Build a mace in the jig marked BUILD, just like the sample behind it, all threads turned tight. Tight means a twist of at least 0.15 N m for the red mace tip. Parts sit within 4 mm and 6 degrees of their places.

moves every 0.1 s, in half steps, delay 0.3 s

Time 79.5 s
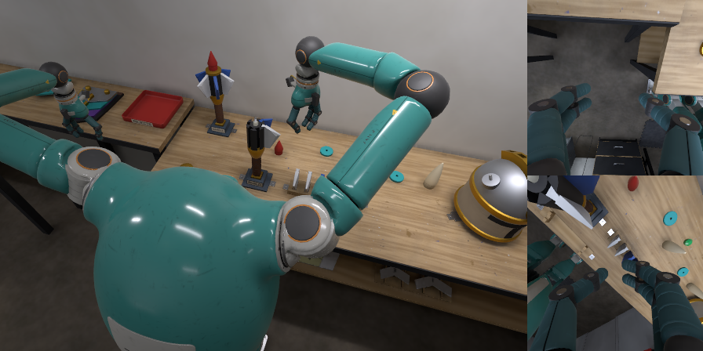C550 R529659432500600499584500554019t500481645i512517647m488517647e570591375 L344689454499600500596501471068t500543646i512458647m488458647e331609384

R570576475500556500500
R560586477500550500500
R551590482502546499500
R538586487502536499500
R525578491500524500500e507528508
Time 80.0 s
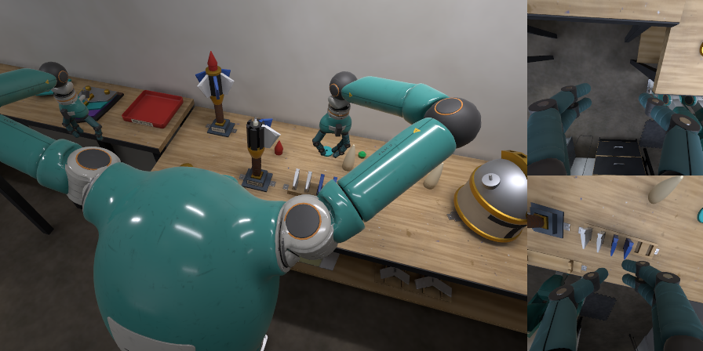C550 R550679424499600499600501498019t500481645i512517647m488517647e582597363 L344689454499600500596501471068t500543646i512458647m488458647e331609384

R511560496500514500500e499518515
R504540499499508498500
R502520499
R500508500
hold
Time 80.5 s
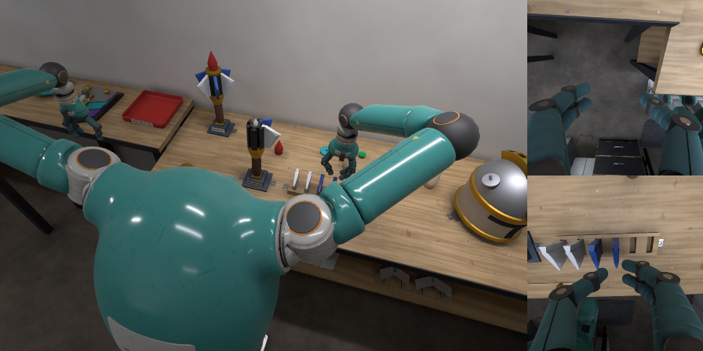C550 R558700422500600500596500473019t500481645i512517647m488517647e586606363 L344689454499600500596501471068t500543646i512458647m488458647e331609384

hold
R500500500
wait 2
R502516499501502502500
R503536497
R501552497
R500558500
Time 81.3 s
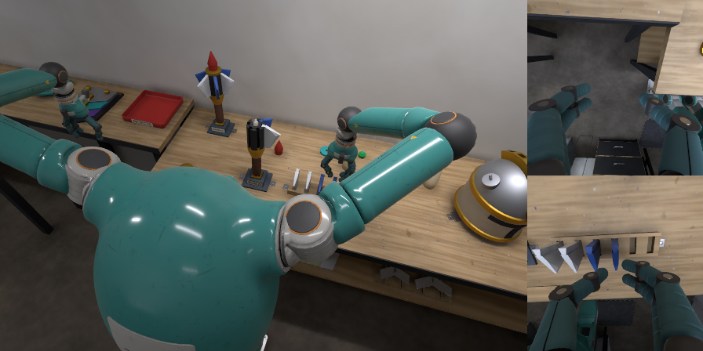C550 R558702422500600500596500472019t500481645i512517647m488517647e586607364 L344689454499600500596501471068t500543646i512458647m488458647e331609384

R500550500
R500538500
R500522500
hold
hold
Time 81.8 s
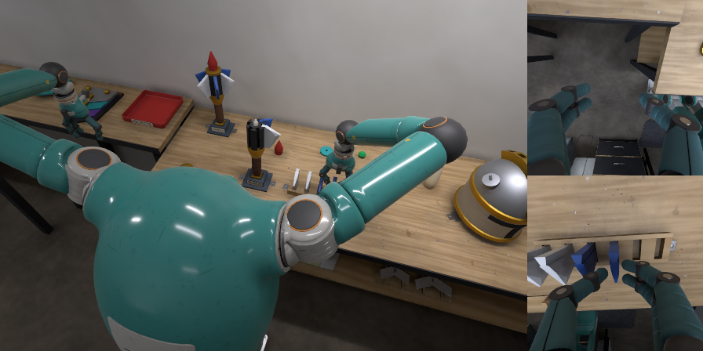C550 R558714422500600500596500471019t500481645i512517647m488517647e586613368 L344689454499600500596501471068t500543646i512458647m488458647e331609384

Rt500504500i500496500m500495500
Rt500505500i500495500
Rt500505500i500495500m500494500
Rt500505500i500495500m500494500
Rt500501500i500495500m500494500
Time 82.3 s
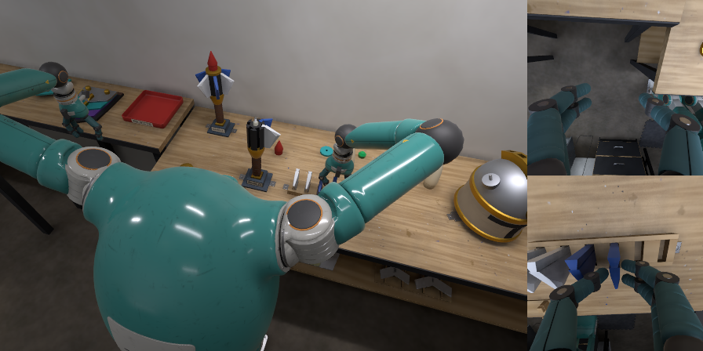C550 R558717422500600500596500471015t500483645i512516647m488515647e586615369 L344689454499600500596501471068t500543646i512458647m488458647e331609384

Rt500502499i500498499m500498499
hold
Ri500500499
Rt500503499
hold
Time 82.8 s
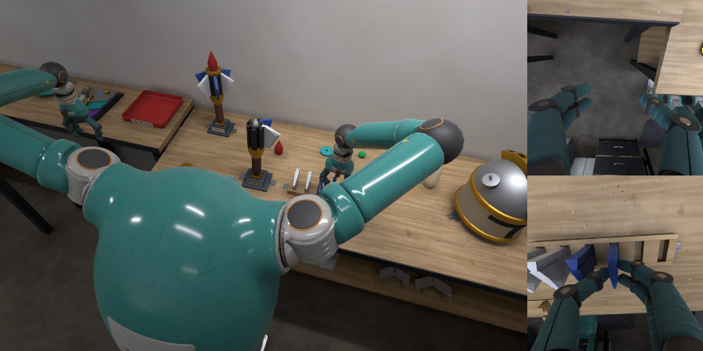C550 R558717422500600500596500471009t500485646i512512647m488511647e586615369 L344689454499600500596501471068t500543646i512458647m488458647e331609384

hold
R500480500
R502458499
R502436499e503464478
R500420500e501456474
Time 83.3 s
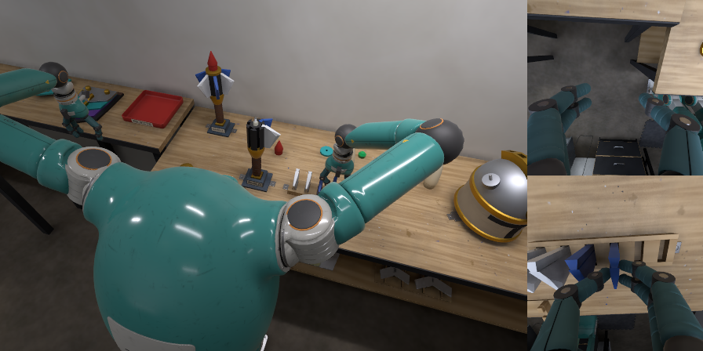C550 R558717422500600500596500471009t500487645i512513647m488512647e586615369 L344689454499600500596501471068t500543646i512458647m488458647e331609384

R501402502e501454468
R499390503
R487384505500496500500
R472388504499490498500
R456392507499488498500
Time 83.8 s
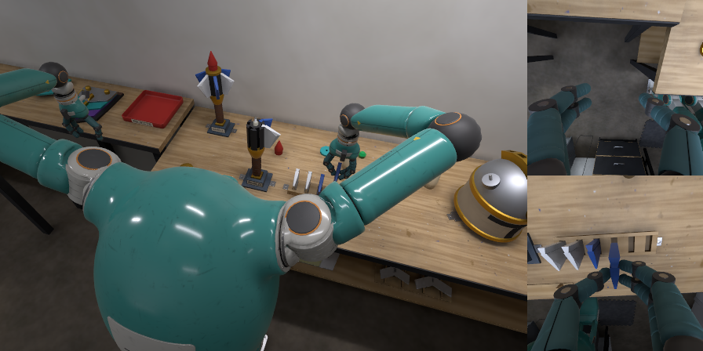C550 R559695422499600500596501471009t500487645i512513647m488512647e586605362 L344689455499600500596501471068t500543646i512458647m488458647e331609384

R445398511500486500500e475456507
R433408513498482501500e464456523
R424412512498482501500e463460526
R415418513500480500500e456462532
R412426514500480500500e449462537
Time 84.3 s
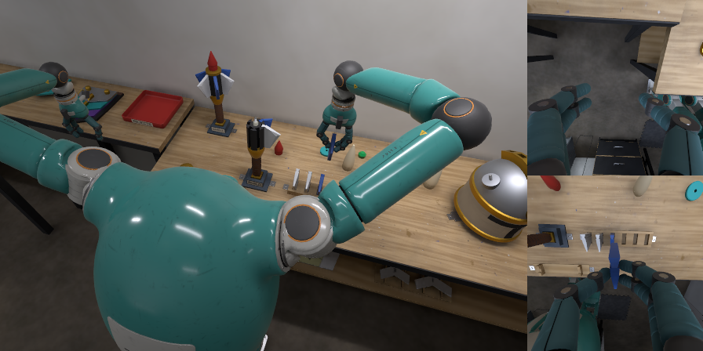C550 R547665423500600501598501482009t500487645i512513647m488512647e583594358 L344689454499600500596501471068t500543646i512458647m488458647e331609384

R406432516500478500500
R402436518500478500500
R400446516500476500500
R395454516500476500500
R403472515498478501500e432482541
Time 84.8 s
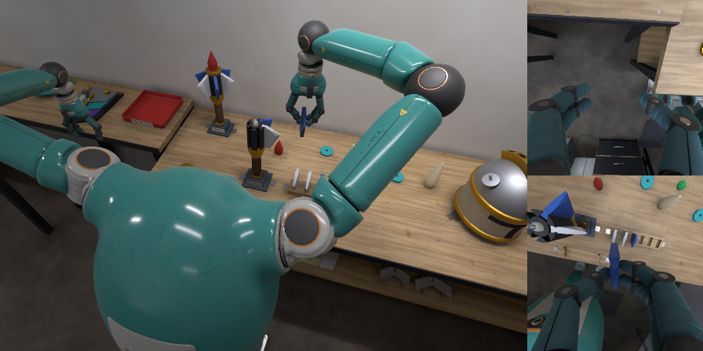C550 R523644427500600500600500502009t500487645i512513647m488512647e570583367 L344689454499600500596501471068t500543646i512458647m488458647e331609384

R415490513500478500500e438488535
R438512509500482500500e459502529
R462528505501488502500e479508520
R484540503
R496532501
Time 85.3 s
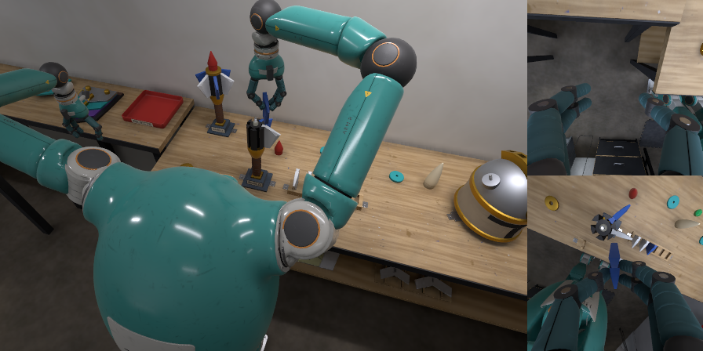C550 R497636431501600500597499523009t500487645i512513647m488512647e552578379 L344689455499600500596501471068t500543646i512458647m488458647e331609384

R502526499
R500512500
hold
hold
R502500499
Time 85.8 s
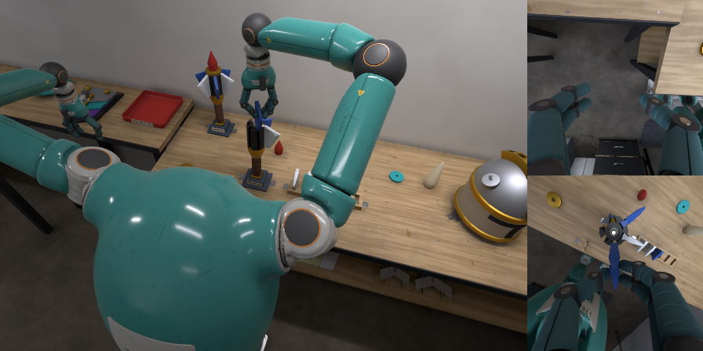C550 R494644432500600500596500527009t500487645i512513647m488512647e550581383 L344689454499600500596501471068t500543646i512458647m488458647e331609384

hold
hold
hold
R501508502499492498500
R501516502497486497500
R500520500
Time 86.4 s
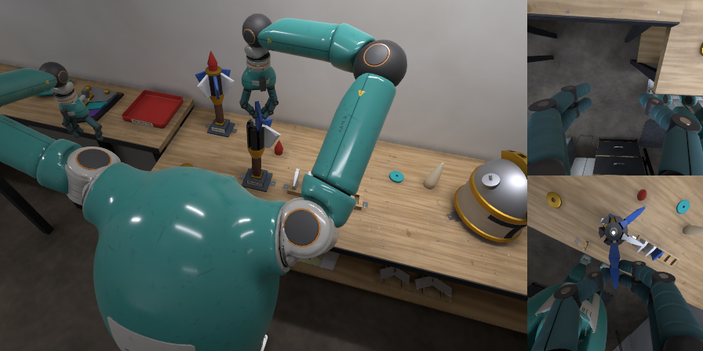C550 R494644432500600500596500526009t500487645i512513647m488512647e550581383 L344689454499600500596501471068t500543646i512458647m488458647e331609384

R500518500
R500516500
R500514500
R500508500
hold
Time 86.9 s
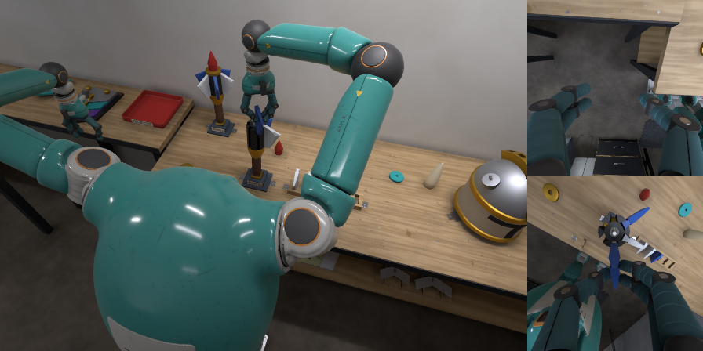C550 R494648432501600499595499532009t500487645i512513647m488512647e550583385 L344689454499600500596501471068t500543646i512458647m488458647e331609384

hold
R500516500
R498534501
R497550499500502500500
R497560499e498514511
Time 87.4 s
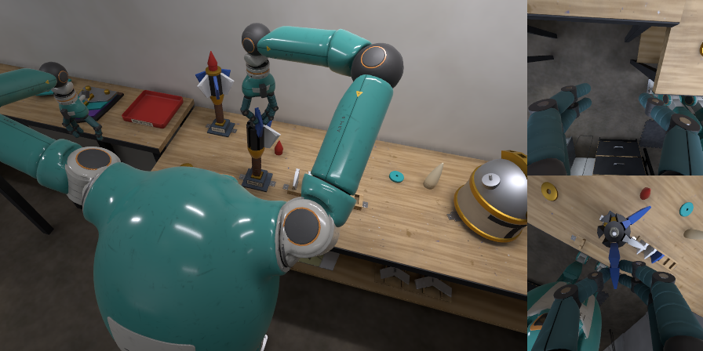C550 R494650432501600499595499532009t500487645i512513647m488512647e550583385 L344689454499600500596501471068t500543646i512458647m488458647e331609384

R500558500500502500500
R500552500
R500542500
R499530498t500501499
R499516498t500501500i500499500m500499500
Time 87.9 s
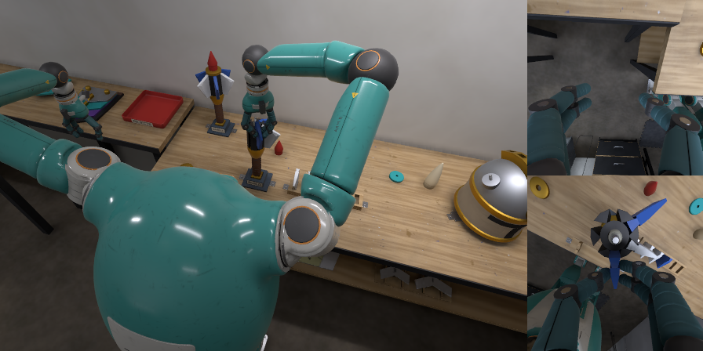C550 R494664432502600499595499531009t500487645i512513647m488512647e550588389 L344689454499600500596501471068t500543646i512458647m488458647e331609384

R500506500t500499500i500501500m500501500
Rt500498500i500502500m500502500
Rt500496500i500504500m500504500
Rt500496500i500504500m500504500
Rm500504500
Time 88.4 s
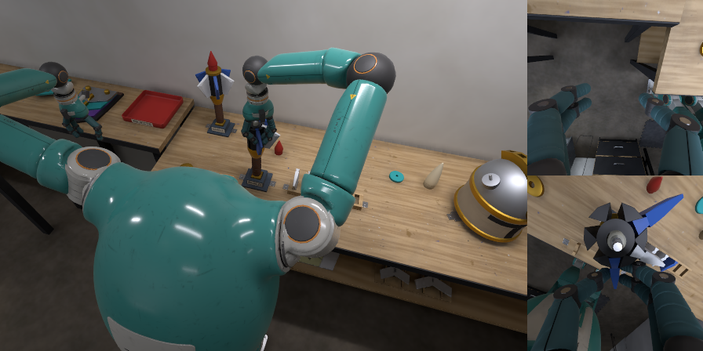C550 R494670432502600499595499531010t500486646i512513647m488512647e550591390 L344689454499600500596501471068t500543646i512458647m488458647e331609384

hold
hold
hold
R500482500
R500462500
R500450500
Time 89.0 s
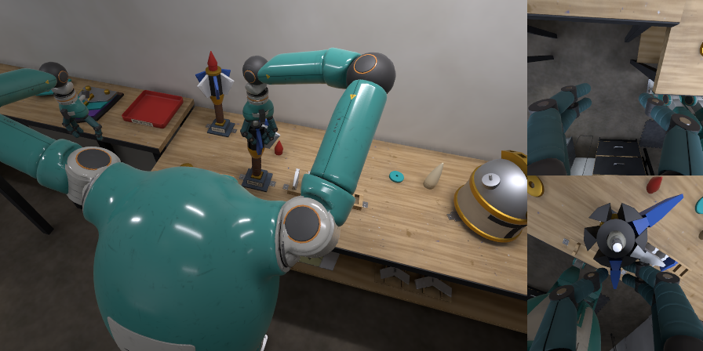C550 R494670432502600499595499531019t500482646i512517647m488517647e550591390 L344689454499600500596501471068t500543646i512458647m488458647e331609384

R500448500500502500500
R504454492500504500500
R512468479500506500500
R526486459500510500500e527478467
R538502446500516500500
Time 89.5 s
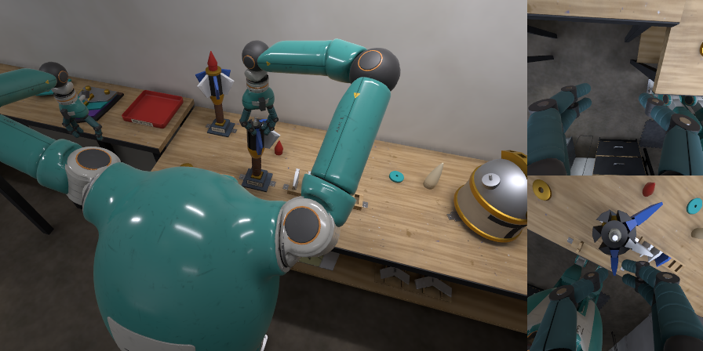C550 R494659432501600499595499530019t500482646i512517647m488518647e550587388 L344689454499600500596501471068t500543646i512458647m488458647e331609384

R555518438500520500500
R568534436500522500500
R578550445500524500500
R582558461500526500500e560522453
R584564479500526500500e554528460
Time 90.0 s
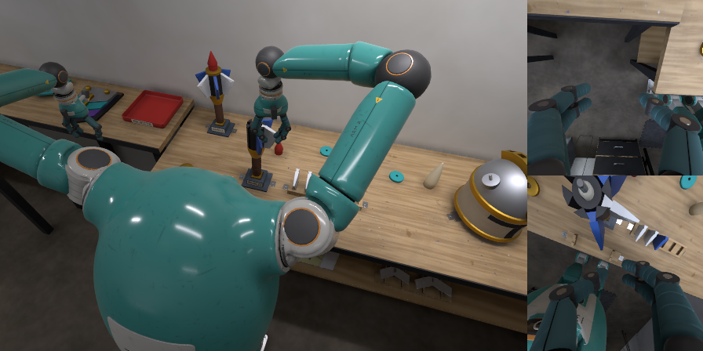C550 R504659419501600499599499516019t500481646i512517647m488518647e560583378 L344689454499600500596501471068t500543646i512458647m488458647e331609384

R583568496500524500500e548534468
R581572512500522500500e538540482
R577570526500522500500e529538492
R572572536500520500500e517538507
R564570543502518499500
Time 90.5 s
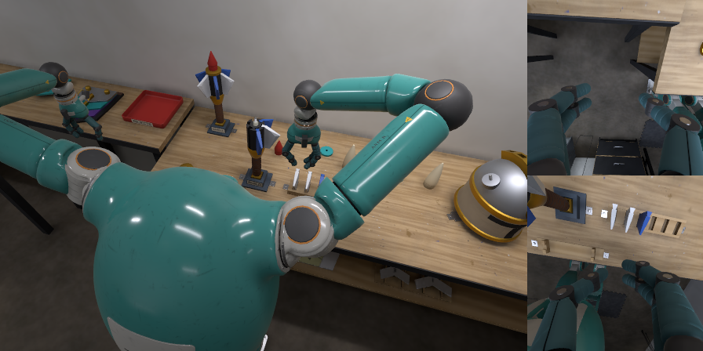C550 R527676412500600499600500493019t500481646i512517647m488518647e576590366 L344689454499600500596501471068t500543646i512458647m488458647e331609384

R553566543502516499500
R540560537502512499500
R526548525502508499500
R512534515502506499500
R505518507
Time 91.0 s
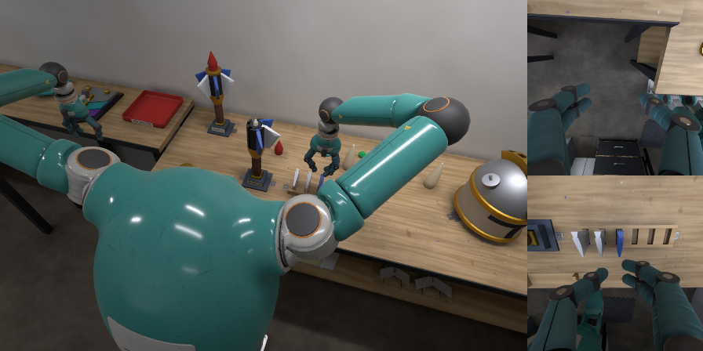C550 R545695422500600499597500475019t500481646i512517647m488518647e581601368 L344689454499600500596501471068t500543646i512458647m488458647e331609384

R501508504
R500502500500500500500
hold
hold
hold
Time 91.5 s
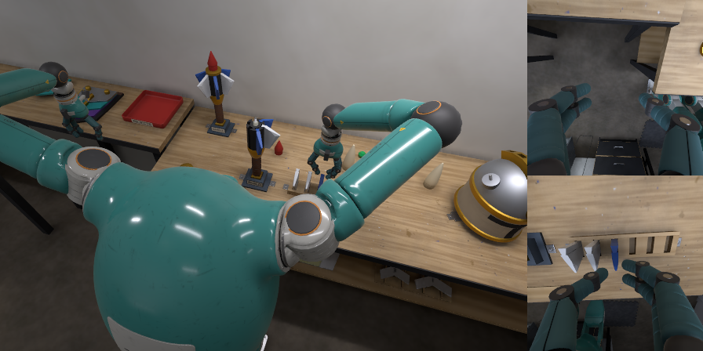C550 R547702425500600500596500472019t500481646i512517647m488518647e581605371 L344689454499600500596501471068t500543646i512458647m488458647e331609384

hold
R500518500
R502536499
R501550497
R500556500e494524519
R500552500e494522519
R500538500e496518512
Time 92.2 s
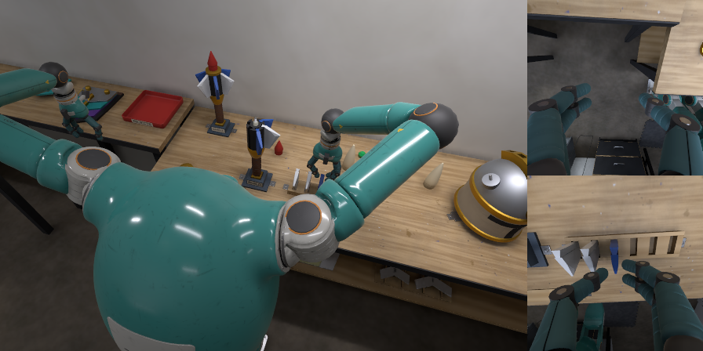C550 R548707425500600500596500472019t500482646i512517647m488518647e581608372 L344689454499600500596501471068t500543646i512458647m488458647e331609384

R499522498e499510504
hold
hold
Rt500504500i500495500m500495500
Rt500505500m500494500
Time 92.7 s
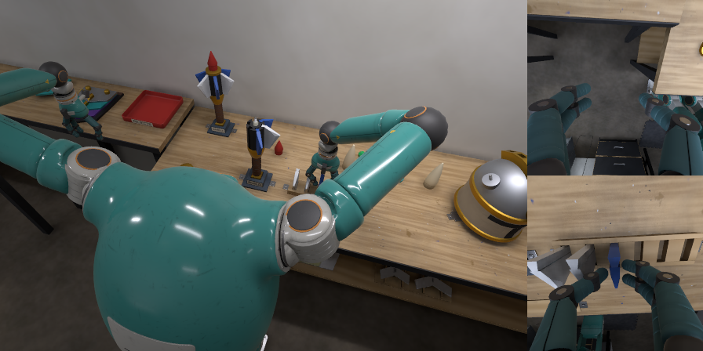C550 R548717425500600500596500472019t500482646i512517647m488518647e580613376 L344689454499600500596501471068t500543646i512458647m488458647e331609384

Rt500505500i500495500m500494500
Rt500505500i500494500m500494500
Rt500501500i500494500m500498500
Rt500503499i500498499m500497499
hold
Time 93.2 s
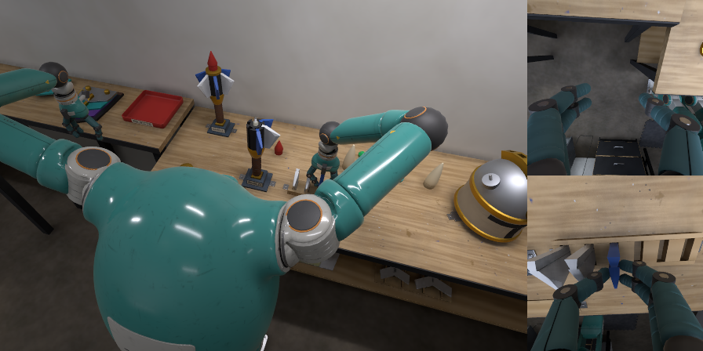C550 R548717425500600500596500472010t500486646i512513647m488513647e580613376 L344689454499600500596501471068t500543646i512458647m488458647e331609384

Ri500500499
hold
hold
R500480500
R500458500
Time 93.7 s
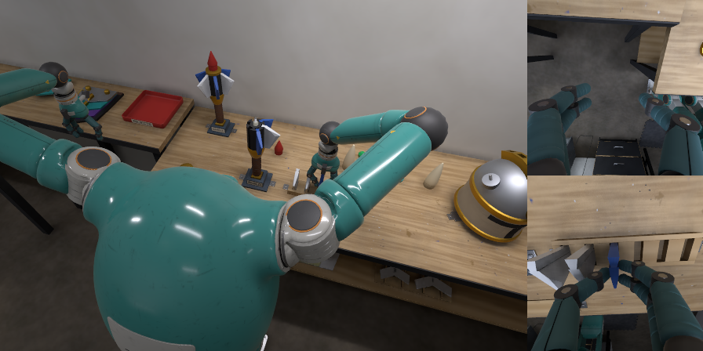C550 R548717425500600500596500472008t500486646i512512647m488511647e580613376 L344689454499600500596501471068t500543646i512458647m488458647e331609384

R500436500
R500422500
R501406502500502500500
R499396503500506500500e499450468
R487390507500514500500e490448478
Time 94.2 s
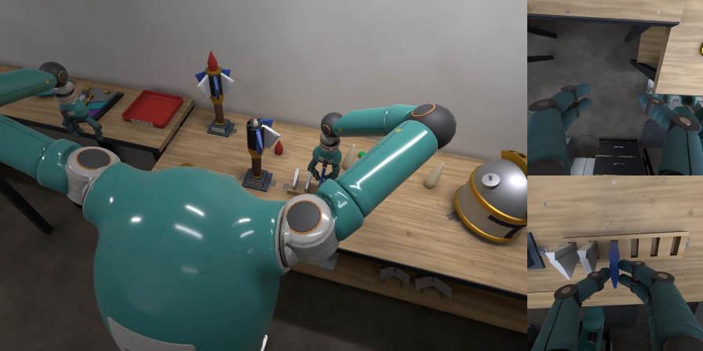C550 R548706425500600500596500472008t500486646i512512647m488511647e581609373 L344689454499600500596501471068t500543646i512458647m488458647e331609384

R472392510498522501500e481450490
R459396515497530499500
R450396520499534498500
R442400521499538498500
R438404522500540500500
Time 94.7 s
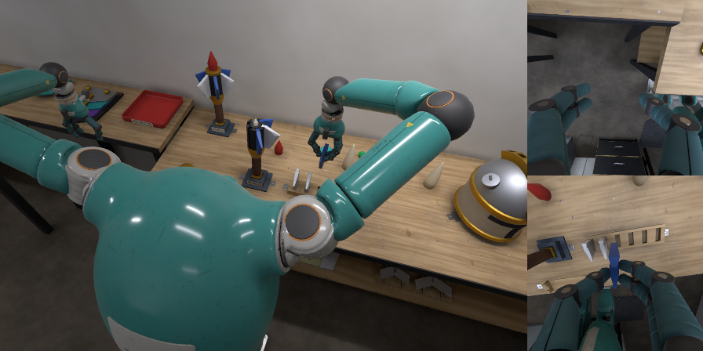C550 R543678426499600500591501460008t500486646i512512647m488511647e580596366 L344689454499600500596501471068t500543646i512458647m488458647e331609384

R430408523500542500500e443450520
R426414524500544500500
R421418528499546498500
R417426529499548498500
R409432530502552499500
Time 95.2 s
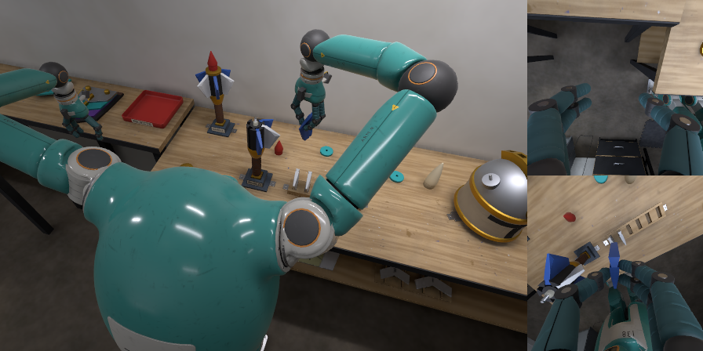C550 R526650432500600500570500429008t500486646i512512647m488511647e568583370 L344689454499600500596501471068t500543646i512458647m488458647e331609384

R405442531502556499500e408470528
R399458533500560500500e396476530
R396476535500564500500e391488534
R403502532502560499500e406504535
R416526527502554499500e423514529
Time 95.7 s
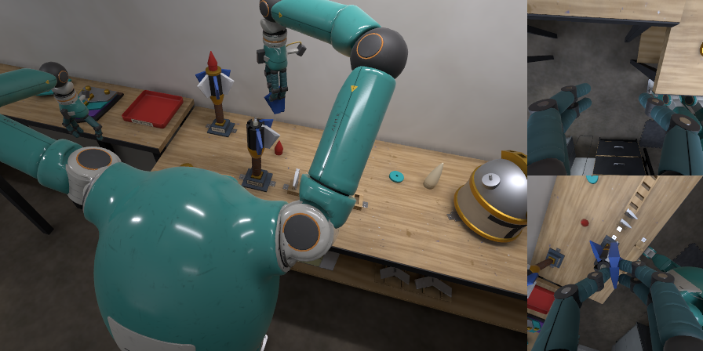C550 R501632440500600500528500404008t500486646i512512647m488511647e546573378 L344689454499600500596501471068t500543646i512458647m488458647e331609384

R441546519500542500500
R464554511502530499500
R484550503503516501500
R496542499
R502524499500500500500
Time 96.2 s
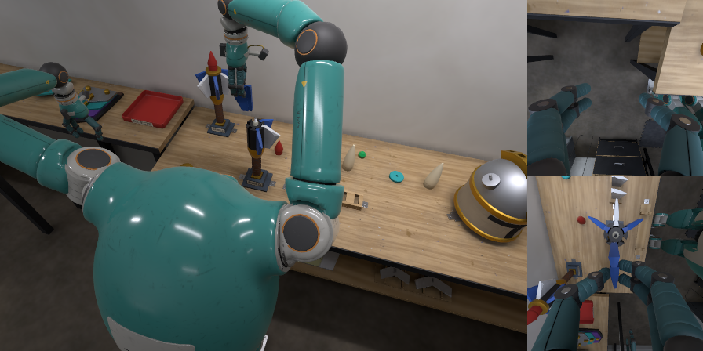C550 R479636447500600499480500402008t500486646i512512647m488511647e522574387 L344689455499600500596501471068t500543646i512458647m488458647e331609384

R503510501
hold
R500502500
hold
R500500500
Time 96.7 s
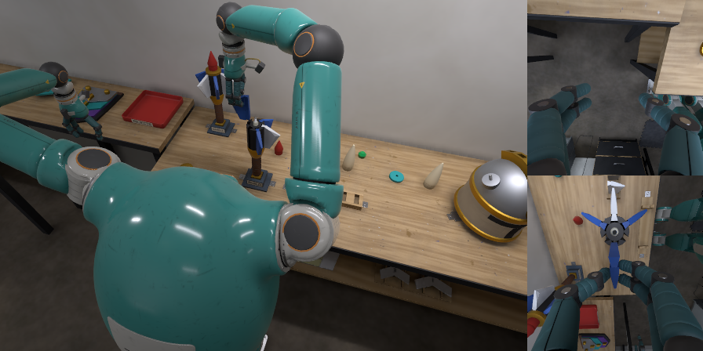C550 R478644448500600500475500403008t500486646i512512647m488511647e521576389 L344689454499600500596501471068t500543646i512458647m488458647e331609384

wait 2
R498506501499500503500
R498514501498498505500
R500516500
R499516498
R499516498
R500514500
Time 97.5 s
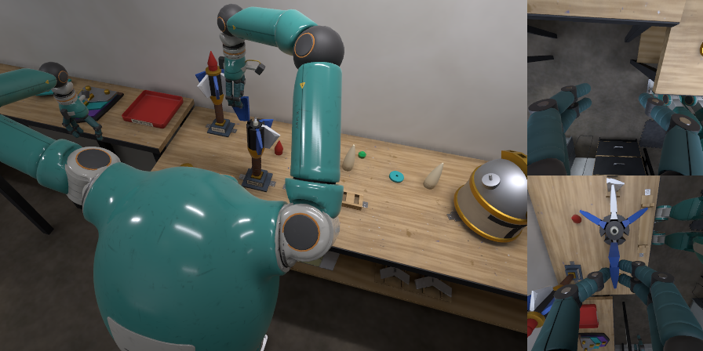C550 R478646448499600499476499403008t500486646i512512647m488511647e522578389 L344689454499600500596501471068t500543646i512458647m488458647e331609384

R500508500
R500504500
hold
hold
R500516500
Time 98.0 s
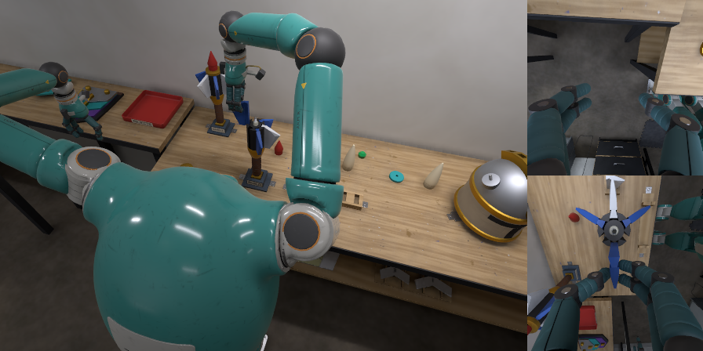C550 R478649448498600499476499403008t500486646i512512647m488511647e523579390 L344689454499600500596501471068t500543646i512458647m488458647e331609384

R502534499500498500500
R502550499
R499558498501498502500
R499558496
R501552497500498500500
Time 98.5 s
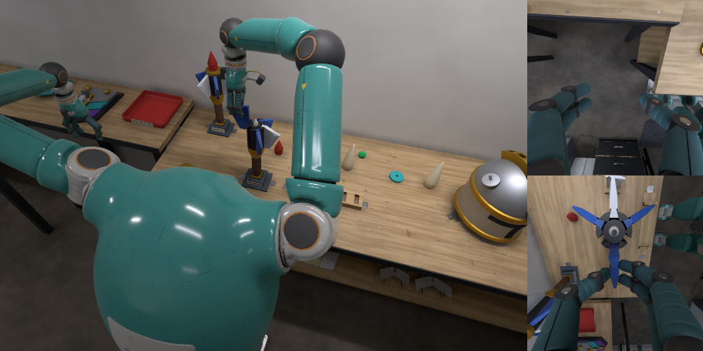C550 R478654448498600499477499403008t500486646i512512647m488511647e523580391 L344689454499600500596501471068t500543646i512458647m488458647e331609384

R500542500
R500530500t500502499m500499499e494508506
R500516500t500501500i500499500m500499500
Rt500499500i500501500m500501500
Rt500497500i500502500m500502500
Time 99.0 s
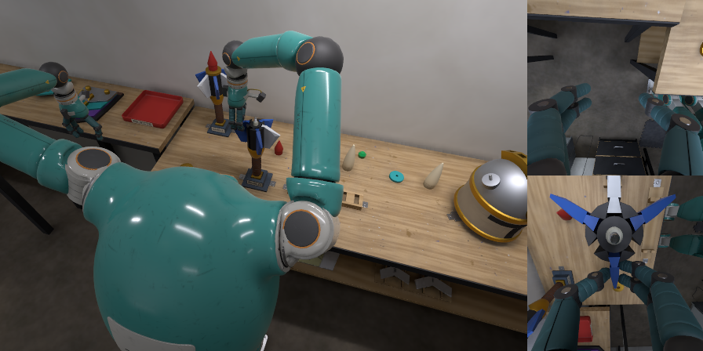C550 R478668448498600499478499402008t500486646i512512647m488511647e524585395 L344689454499600500596501471068t500543646i512458647m488458647e331609384

Rt500496500i500504500m500503500
Rt500495500i500505500m500505500
Rt500497500m500505500
hold
hold
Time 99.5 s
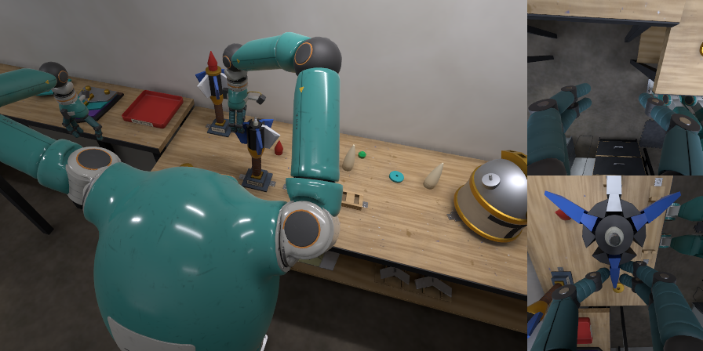C550 R478670448498600499478499402014t500483646i512515647m488514647e523585395 L344689454499600500596501471068t500543646i512458647m488458647e331609384

Rm500500499
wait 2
R500482500
R500462500
R500440500500498500500
R502428499500496500500
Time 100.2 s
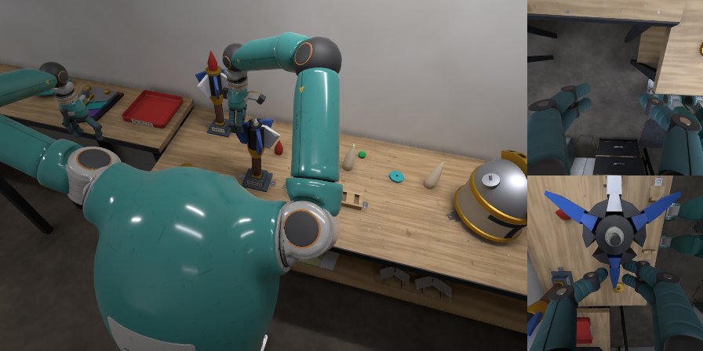C550 R478669448498600499478499402020t500481646i512518647m488517646e523585395 L344689454499600500596501471068t500543646i512458647m488458647e331609384

R510412499500490500500
R521400495500480500500
R538404489500468500500
R555416483500458500500e541472471
R567440480499450498500e551480469
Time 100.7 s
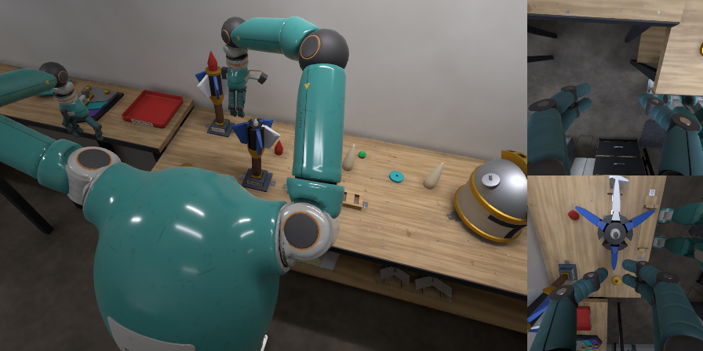C550 R479650447498600499484499401020t500481646i512518647m488517646e525579391 L344689454499600500596501471068t500543646i512458647m488458647e331609384

R576466475499446498500e562490472
R584500473498442501500e579502470
R588524473500440500500
R586546472500442500500
R579566472500446500500
